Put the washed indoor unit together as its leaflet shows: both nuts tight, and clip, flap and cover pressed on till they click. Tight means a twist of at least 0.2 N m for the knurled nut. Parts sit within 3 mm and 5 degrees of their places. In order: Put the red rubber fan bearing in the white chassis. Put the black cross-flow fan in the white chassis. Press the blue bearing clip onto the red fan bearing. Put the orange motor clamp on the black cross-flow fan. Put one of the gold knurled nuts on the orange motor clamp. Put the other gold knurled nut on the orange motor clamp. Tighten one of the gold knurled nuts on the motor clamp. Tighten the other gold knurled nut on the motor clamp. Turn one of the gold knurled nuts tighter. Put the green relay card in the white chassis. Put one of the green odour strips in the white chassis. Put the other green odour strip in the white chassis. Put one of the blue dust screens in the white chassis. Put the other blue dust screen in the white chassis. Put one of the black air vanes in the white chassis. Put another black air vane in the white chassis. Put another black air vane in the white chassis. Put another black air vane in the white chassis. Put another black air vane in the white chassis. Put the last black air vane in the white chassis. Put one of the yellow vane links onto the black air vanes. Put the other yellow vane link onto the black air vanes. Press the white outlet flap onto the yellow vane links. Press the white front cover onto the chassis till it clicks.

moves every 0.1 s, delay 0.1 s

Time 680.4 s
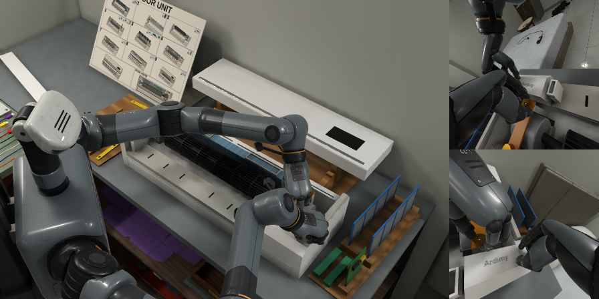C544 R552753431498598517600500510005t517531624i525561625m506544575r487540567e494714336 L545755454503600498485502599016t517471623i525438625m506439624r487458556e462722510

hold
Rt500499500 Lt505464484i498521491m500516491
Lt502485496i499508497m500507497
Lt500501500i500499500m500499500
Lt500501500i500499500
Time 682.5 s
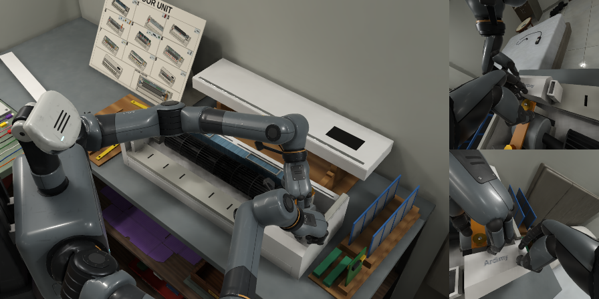C544 R552753431498598517600500510005t517531623i525561625m506544575r487540567e494714336 L545754454503600499485502599038t517479624i526422625m506427625r487460566e462721510

L501499500500497500500i500505499
L502500501500480501500
L502502501500461501500e483504529
L501502501500452500500i500501500
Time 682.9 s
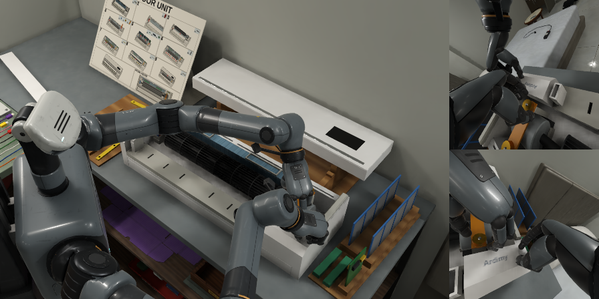C544 R552753431498598518600500510005t517531624i525561625m506544575r487540567e494714336 L545754454502600500464501593036t517479624i526426625m506427625r487460566e461722512

L501501500499452499500
L501503498499470499500
L501505499500489500500
L502504500500498500500
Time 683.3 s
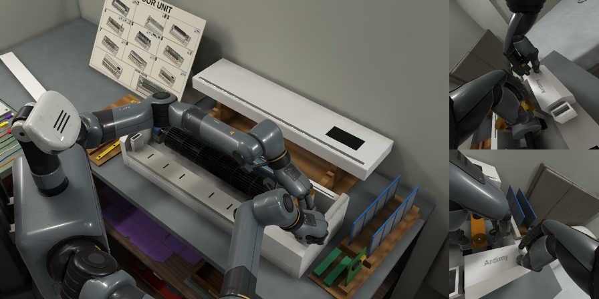C544 R552753431498598517600500510004t517532624i525561625m506544575r487540567e494714336 L545754454502600501421502561036t517479624i526427625m506427625r487460566e455723522

hold
hold
Lt500497500i500502500m500503500
Lt500494500i500505500m500505500
Lm500505500
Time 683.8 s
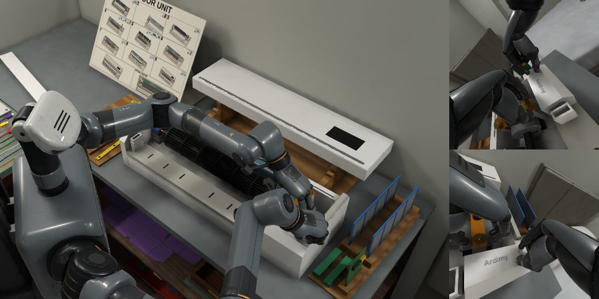C544 R552753431498598517600500510004t517532624i525561625m506544575r487540567e494714336 L545755454503600500421502561033t517478624i526428625m506429625r487460566e455723522

Lt500494500i500505500m500505500
Rt499498501 Lt500500499i500505500m500505500
Li500505500m500505500
Li500505500m500506500
